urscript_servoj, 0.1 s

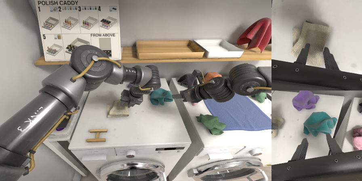R joints 112 56 -121 125 -34 -24 -60, 567 -257 138, 63 35 -70, 48 -88 0, 51. L joints 102 -19 -126 65 -80 9 -10, 589 31 48, 26 40 -88, 4 -91 -40, 38. Torso joints 704. Base. Head -3 41. Camera 134 -5 558, 75 -4 -66, -5 -100 0
servoj([1.9502, 0.9819, -2.1128, 2.1814, -0.5956, -0.4135, -1.0558]) # right
rq_move(137) # right
servoj([1.7802, -0.3398, -2.1987, 1.1313, -1.4011, 0.1491, -0.1664]) # left
rq_move(166) # left
set_torso([0.704])
set_base([0.000, 0.000, 0.0000])
set_head([-0.0520, 0.7204])

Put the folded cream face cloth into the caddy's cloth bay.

servoj([1.9502, 0.9827, -2.1128, 2.1820, -0.5956, -0.4137, -1.0561]) # right
servoj([1.8455, -0.3081, -2.1971, 1.2203, -1.3396, 0.1829, -0.1081]) # left
rq_move(157) # left
set_head([-0.0506, 0.7195])
